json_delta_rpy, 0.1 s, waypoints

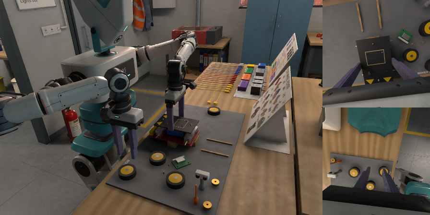R 340 -295 177, 0 0 -100, -100 0 0, 45. L 374 57 110, 0 0 -100, -1 -100 0, 115. Base. Camera 732 -789 658, -41 79 -46, 90 43 -5

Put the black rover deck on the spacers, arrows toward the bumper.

{"right": {"position": {"x": 0.6, "y": 0.5, "z": -0.1}, "rotation": {"roll": 0.3, "pitch": 0.1, "yaw": -0.1}}, "left": {"position": {"x": 0.1, "y": -0.1, "z": -5.3}, "rotation": {"roll": 0.0, "pitch": 0.2, "yaw": 0.7}, "grip": 0.82}, "base": {"forward": -0.1, "left": 0.0, "turn_left": 0.0}}
